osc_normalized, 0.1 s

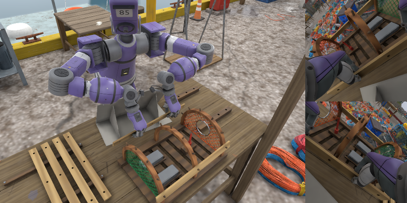R 453 -128 130, -26 -9 -96, 95 16 -27, 3, tips 15 35 124, 21 53 125, 5 53 125, -12 53 122. L 424 79 131, -32 3 -95, -94 -16 31, 3, tips 15 -36 125, 22 -53 126, 4 -55 125, -13 -54 122. Base. Camera 1137 -460 962, -65 40 -64, 50 86 2

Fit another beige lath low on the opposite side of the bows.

[0.021, 0.004, -0.030, 0.000, 0.000, 0.000, 1.00, -0.006, -0.001, -0.005, 0.000, 0.000, 0.000, -0.001, -0.013, -0.011, 0.000, 0.000, 0.000, 0.016, 0.004, -0.026, 0.000, 0.000, 0.000, 1.00, 0.000, 0.000, 0.000, 0.000, 0.000, 0.000, 0.000, 0.000, 0.000, 0.000, 0.000, 0.000, 0.000, 0.000, 0.000]
